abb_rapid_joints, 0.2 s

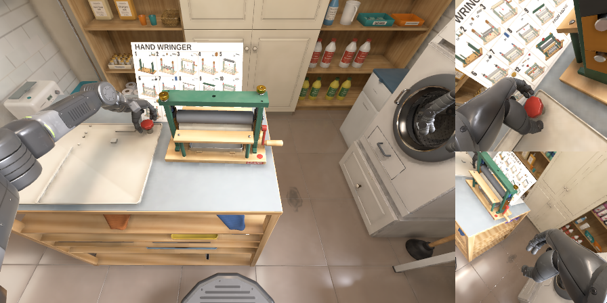R joints 96 98 -69 121 100 -76 5, 336 -398 1161, 0 0 -100, 94 34 0, 33, tips 15 23 125, 24 70 126, 6 71 126, -10 40 66, -21 39 60. L joints 74 36 -84 45 96 -42 -20, 664 314 891, 0 0 -100, -92 39 0, 62, tips 15 -8 125, 24 -86 125, 6 -85 125, -10 -40 67, -22 -39 60. Torso joints 351. Base. Head 0 50. Camera 72 -1 1438, 64 0 -77, 0 -100 0
T_ROB_R: MoveAbsJ [95.8,98.1,-69.0,121.2,100.3,-75.8,5.4], vmax, fine, tool0;
T_ROB_R: g_MoveTo 32.7;
T_ROB_R: Set_thumb [15.1,22.9,124.7];
T_ROB_R: Set_index [24.1,70.4,125.6];
T_ROB_R: Set_middle [6.3,70.8,125.7];
T_ROB_R: Set_ring [-10.1,40.3,66.2];
T_ROB_R: Set_little [-21.2,39.0,59.6];
T_ROB_L: MoveAbsJ [73.8,35.7,-84.4,45.0,95.8,-41.8,-20.2], vmax, fine, tool0;
T_ROB_L: g_MoveTo 62.2;
T_ROB_L: Set_thumb [15.1,-8.3,124.6];
T_ROB_L: Set_index [23.6,-85.5,125.4];
T_ROB_L: Set_middle [6.5,-85.5,125.2];
T_ROB_L: Set_ring [-9.7,-40.2,66.6];
T_ROB_L: Set_little [-21.5,-39.1,60.0];
Set_torso [350.8];
Set_base [0.0,0.0,0.0];
Set_head [0.0,50.0];

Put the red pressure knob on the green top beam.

T_ROB_R: g_MoveTo 33.1;
T_ROB_R: Set_thumb [15.2,22.9,124.7];
T_ROB_R: Set_ring [-10.2,40.3,65.9];
T_ROB_R: Set_little [-21.4,39.4,59.1];
T_ROB_L: MoveAbsJ [73.8,35.4,-84.3,44.4,96.0,-41.9,-20.6], vmax, fine, tool0;
T_ROB_L: g_MoveTo 54.1;
T_ROB_L: Set_thumb [15.1,-12.3,124.7];
T_ROB_L: Set_index [23.6,-80.6,125.4];
T_ROB_L: Set_middle [6.5,-80.5,125.2];
T_ROB_L: Set_ring [-9.7,-40.2,66.7];
T_ROB_L: Set_little [-21.3,-39.1,60.1];
Set_base [-0.1,-0.1,0.0];
